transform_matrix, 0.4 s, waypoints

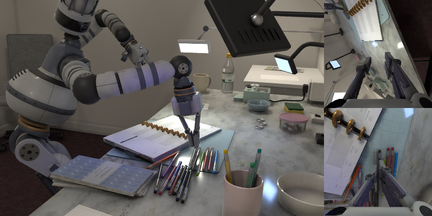R 319 -623 52, 17 -11 -98, 77 -61 20, 2. L 388 -158 171, 39 -59 -70, -9 74 -67, 35. Camera -156 -1405 432, 41 87 -29, 91 -42 0
right matrix: 0.616 0.769 0.169 0.319 0.787 -0.607 -0.111 -0.623 0.018 0.201 -0.979 0.052; gripper: 0.002
left matrix: -0.915 -0.089 0.392 0.388 -0.325 0.737 -0.592 -0.158 -0.237 -0.670 -0.704 0.171; gripper: 0.035

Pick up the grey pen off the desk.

right matrix: 0.616 0.771 0.162 0.320 0.787 -0.603 -0.126 -0.626 0.001 0.205 -0.979 0.047; gripper: 0.006
left matrix: -0.874 0.072 0.480 0.389 -0.266 0.755 -0.599 -0.181 -0.406 -0.651 -0.641 0.168
